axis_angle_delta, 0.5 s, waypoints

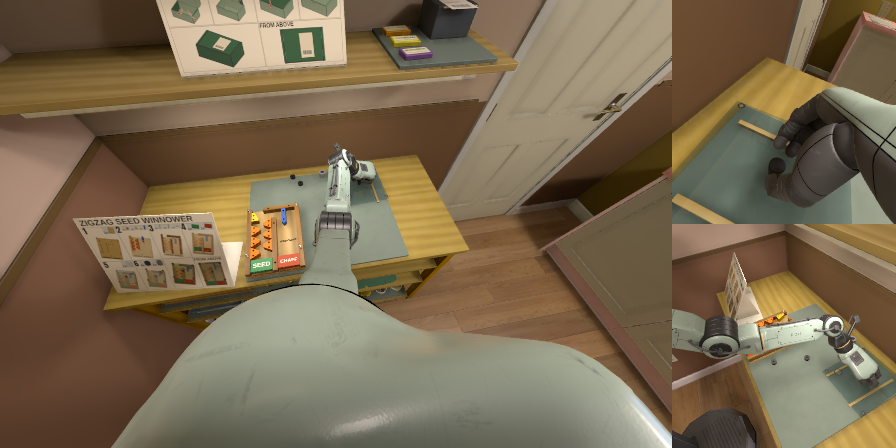R 773 -393 65, 34 -4 -94, -12 -99 0, 34, tips 20 29 149, 31 82 150, 8 83 150, -13 48 79. Base. Head -20 57. Camera 96 -24 830, 52 -19 -84, -34 -94 0

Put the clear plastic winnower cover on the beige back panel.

position: 0.1 0.0 -1.5; rotation: -0.57 -0.81 -0.13 0.1; gripper: 1.9; thumb: 0.0 0.7 0.0; index: 0.0 -0.9 0.0; middle: 0.0 -0.9 0.0; ring: 0.0 -0.1 0.0
base: 0.0 0.0 0.0
